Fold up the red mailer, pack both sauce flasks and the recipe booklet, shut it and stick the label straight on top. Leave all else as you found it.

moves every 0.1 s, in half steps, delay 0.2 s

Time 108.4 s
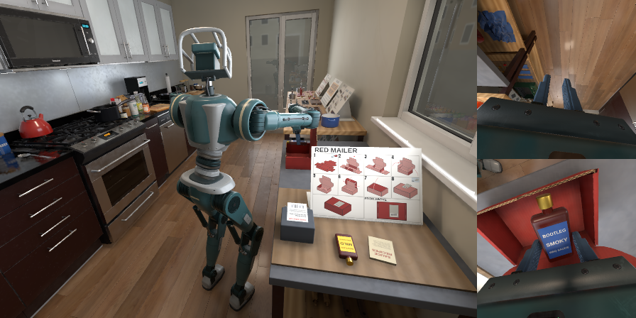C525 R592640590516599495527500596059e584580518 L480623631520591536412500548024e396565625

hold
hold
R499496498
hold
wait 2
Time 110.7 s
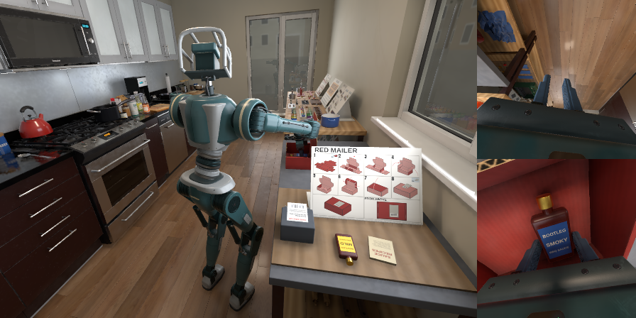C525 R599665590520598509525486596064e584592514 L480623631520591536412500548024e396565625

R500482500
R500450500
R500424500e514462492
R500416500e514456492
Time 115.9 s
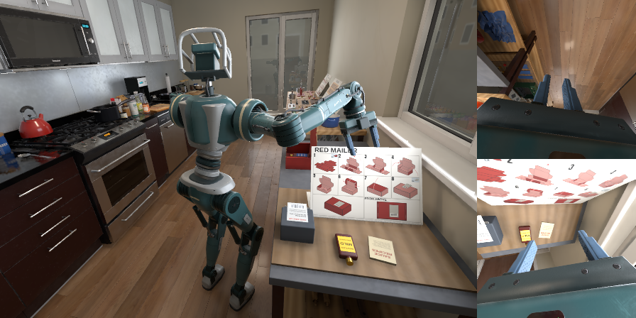C525 R610592434526593474597476509079e535558410 L480623631520591535412500548024e396565625

R478558431502516509500
R476568443502514509500
R474576450505512509500
R474582457506512508500
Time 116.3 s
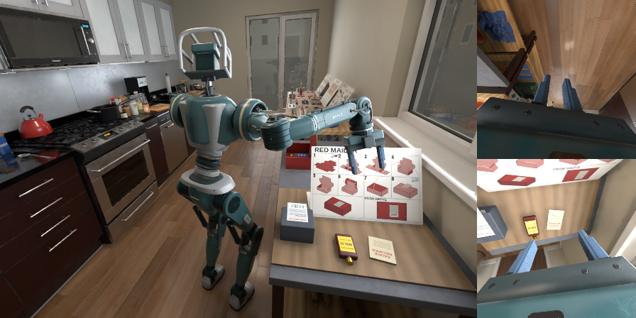C525 R604604417516595473598482495079e526560408 L480623631520591536412501548024e396565625

R474586462506512508500e485528497
R473590465507510510500e490532497
R472590466507508510500e490532497
R472588464505510509500e493528498
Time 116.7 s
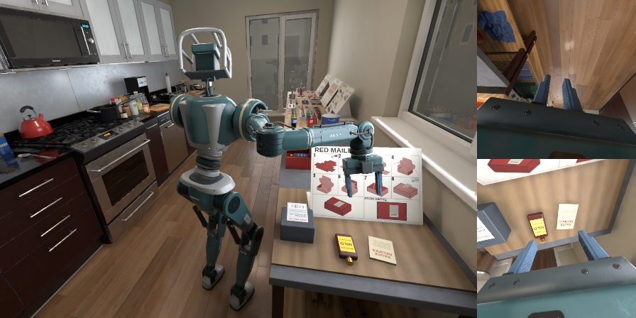C525 R599622408508597476598489486079e521564407 L480623631520591535412500548024e396566625

R472590464506510508500e497530500 Le500500500
R473590465507510510500e498534501
R473584468507508510500e508520501
R484552479e506506501
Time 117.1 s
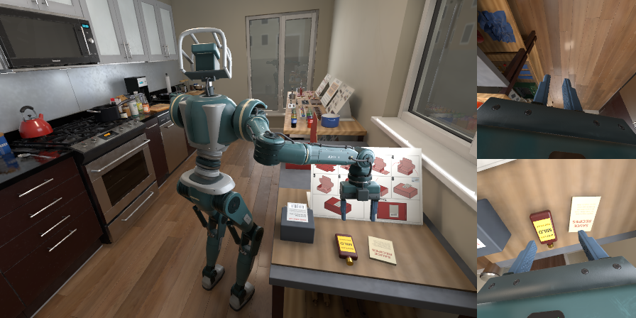C525 R593641401500598481598496479079e520571407 L480623631520591535412501548024e396565625

R494516492e500500500
hold
R498500501500502500500
hold
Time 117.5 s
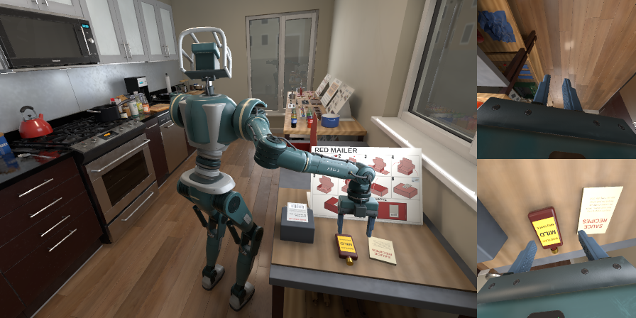C525 R590650397496599484597500476079e521574407 L480623631520591536412501548024e396565625

hold
R483518501500498500500e492482499
R466536498e490468497
R468542497500498500500e497468500
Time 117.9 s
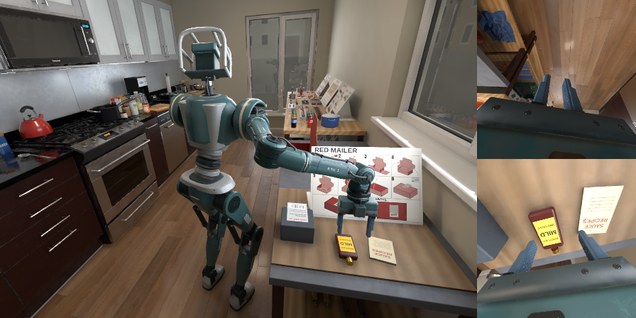C525 R589650397496599484597500475079e521574407 L480623631520591536412500548024e396565625

R483540498500498500500e516480501
R496540501e527486502
R500538500e525490503
R500524500e517494502
